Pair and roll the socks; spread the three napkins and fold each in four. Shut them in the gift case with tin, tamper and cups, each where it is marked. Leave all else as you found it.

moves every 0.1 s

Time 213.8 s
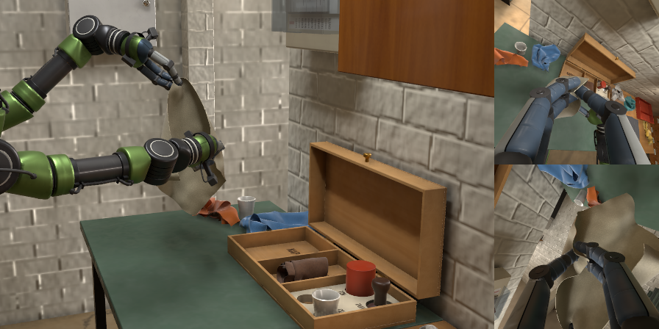C513 R479582623516533593416554496000t500497646i512505647m488505647e388562518 L459540640578563507543455422000t500504645i512497647m488498647e344562619

R502497486494502492500 L502507500522509498500
R503498486494502492500 L502507500523509498500
R503497486494502492500 L502507499522510499500
R503497486494502492500 L501506500522511500500
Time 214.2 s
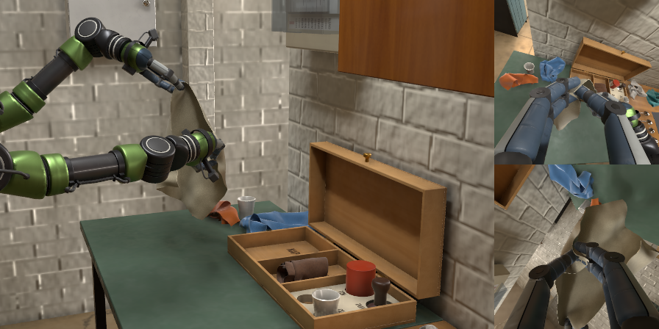C513 R481582618522538590421561494000t500497646i512505647m488505647e386562516 L460542640580558514533477408000t500504645i512497647m488498647e343562620

R503496486493502492500 L502506499521512501500
R503495485492502492500 L502506499521512502500
R503494485492502492500 L502507499520512502500
R503492484492502492500 L502507499520512502500
